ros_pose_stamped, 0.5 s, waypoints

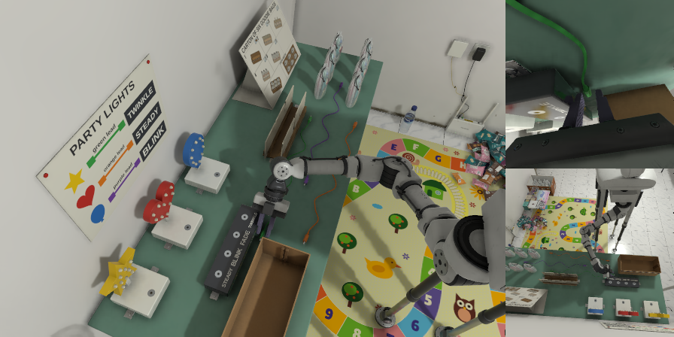R 741 -76 24, 6 65 -76, -100 8 -1, 22. Base. Camera 630 452 1105, 16 -57 -80, -96 -28 0
pose: {position: {x: 0.7405, y: -0.0761, z: 0.0238}, orientation: {x: -0.637, y: 0.690, z: 0.231, w: 0.257}}
gripper: {position: 0.0224}
base: {forward: 0.0000, left: 0.0000, turn_left: 0.000}

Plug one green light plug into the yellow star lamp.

pose: {position: {x: 0.7404, y: -0.0761, z: 0.0137}, orientation: {x: -0.637, y: 0.689, z: 0.231, w: 0.257}}
base: {forward: 0.0000, left: 0.0003, turn_left: 0.000}
